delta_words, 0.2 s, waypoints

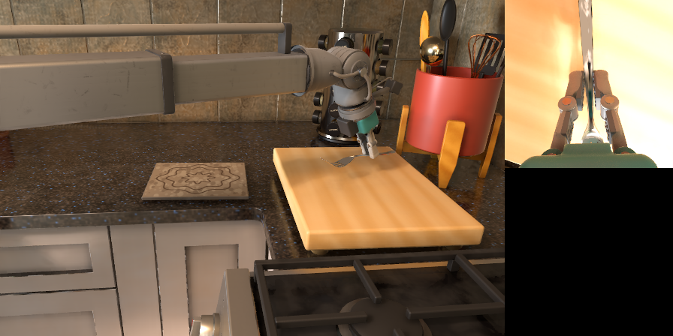R 246 279 778, 41 88 24, 49 1 -87, 8. Camera 1309, 1 38 92, 100 -2 0

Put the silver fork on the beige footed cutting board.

R down 12 close 8
